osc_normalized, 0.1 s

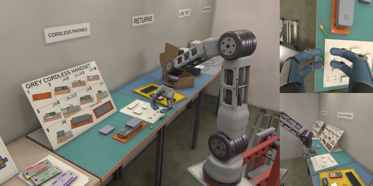R 423 -384 860, 32 -2 -95, 50 -84 19, 19, tips 18 -18 130, 18 17 131, -18 17 131, -18 -17 130. Base. Camera 1078 524 1467, -46 -79 -41, -87 50 2

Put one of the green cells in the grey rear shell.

[-0.027, -0.003, -0.049, 0.001, -0.015, 0.004, 1.00, 0.000, -0.005, 0.010, 0.000, 0.022, 0.011, 0.000, 0.022, 0.011, 0.000, -0.021, 0.013, 0.000, 0.000, 0.000]
